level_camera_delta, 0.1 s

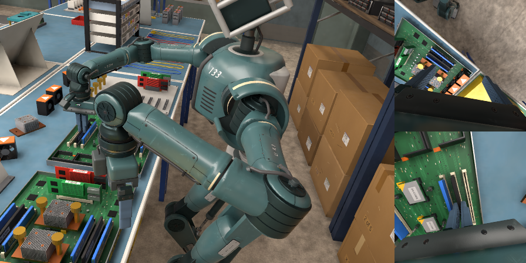R -336 642 1041, 1 100 0, -100 1 9, 6. L -99 461 497, 0 100 0, 37 0 -93, 110. Base. Camera 679, 6 50 86, 99 -12 0

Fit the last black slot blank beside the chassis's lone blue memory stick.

R500496500500500500515 L501500500
